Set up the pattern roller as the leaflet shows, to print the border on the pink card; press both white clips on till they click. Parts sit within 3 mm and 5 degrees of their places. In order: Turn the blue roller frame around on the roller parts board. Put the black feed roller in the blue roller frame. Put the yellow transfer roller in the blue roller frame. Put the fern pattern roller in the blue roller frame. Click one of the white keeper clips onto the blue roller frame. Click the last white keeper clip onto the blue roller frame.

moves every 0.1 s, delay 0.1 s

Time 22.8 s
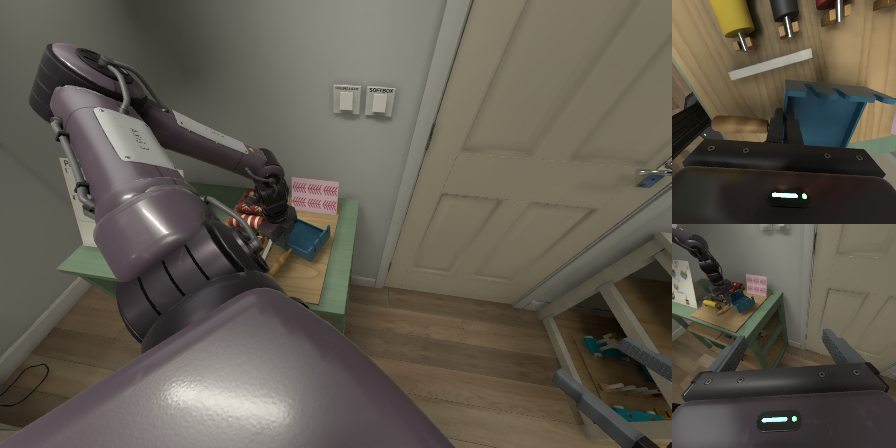C549 R584588271471542586595502531110e586595148 L458656367500600500552500585004e422531331

L504497502501518499500
L504498502501518499500
L504498503501518500500
L504498503500518500500
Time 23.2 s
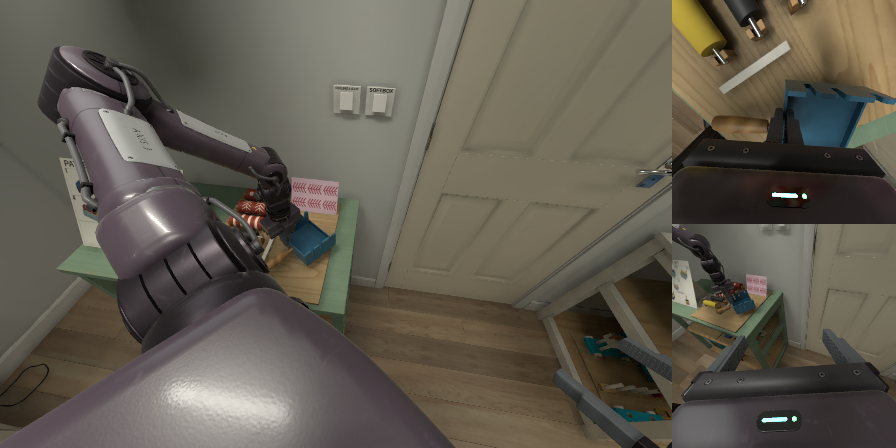C549 R584588271471542586595502531110e586595148 L460656369500600500574500567004e422532332

L504498503500518499500
L505497503500518499500
L505497502500518499500
L505498502501518499500
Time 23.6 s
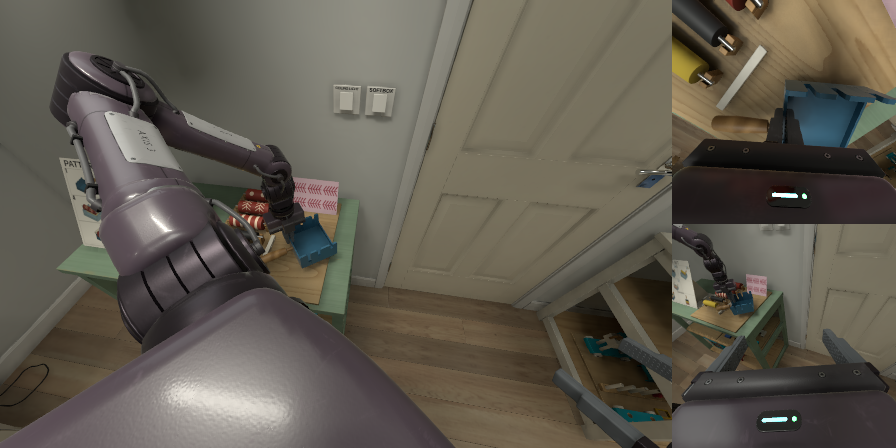C549 R584588270471542586595502531110e586595148 L462656371500600500590500544004e423534333

L505498503501518499500
L504498503500518500500
L504498502500518500500
L504497502500518499500
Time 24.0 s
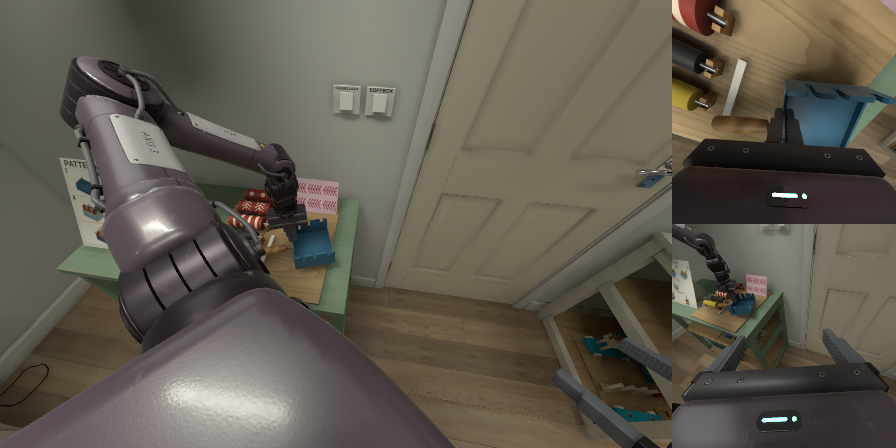C549 R583588270471542586595502531110e586595148 L464656372500600500599500517004e424535335

L504497503500518499500
L504498503500518499500
L505498502500518499500
L505498502500518500500
